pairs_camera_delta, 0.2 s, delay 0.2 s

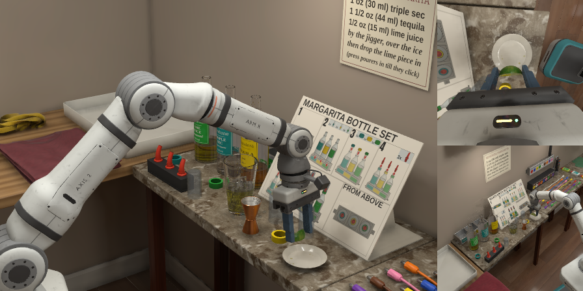R 187 202 1610, 10 95 29, -74 27 -62, 52. Base. Camera 865, 0 -92 -38

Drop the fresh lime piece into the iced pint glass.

position x=-47 y=-94 z=+58 rotation rx=+6.2 ry=+1.5 rz=+6.2 grip=-1
